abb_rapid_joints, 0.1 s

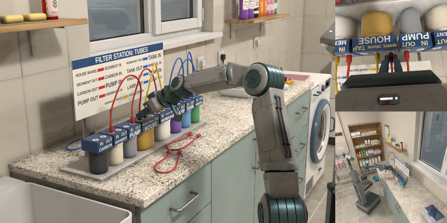R joints 93 24 41 89 19 22 -42, 442 -556 1060, 68 -47 -57, 56 83 -1, 13. Torso joints 369. Base. Camera 419 1108 1523, -5 -96 -26, -100 5 -2
MoveAbsJ [92.6,24.1,40.6,89.1,18.6,21.9,-42.0], vmax, fine, tool0;
g_MoveTo 12.7;
Set_torso [369.4];
Set_base [0.0,0.0,0.0];

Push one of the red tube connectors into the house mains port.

MoveAbsJ [92.2,24.8,40.3,89.7,18.3,21.8,-42.0], vmax, fine, tool0;
g_MoveTo 0.0;
Set_base [-0.1,0.0,0.0];
